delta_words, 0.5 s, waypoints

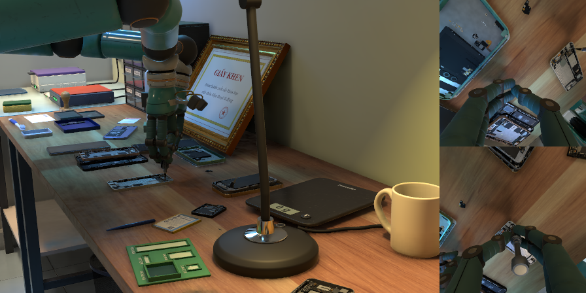R -121 328 1228, 1 100 1, -34 1 -94, 3, tips 0 -10 145, 12 9 146, -12 13 145. L -137 353 1381, -20 95 -23, -34 -29 -90, 0, tips 0 6 145, 12 -4 146, -12 -3 146. Base. Camera 391, -1 25 97, 100 2 0

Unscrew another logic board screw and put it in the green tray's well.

R up 2 close 3t500518491i500492497m500480491 L right 0t500498499i500502499m500502500 B500500500
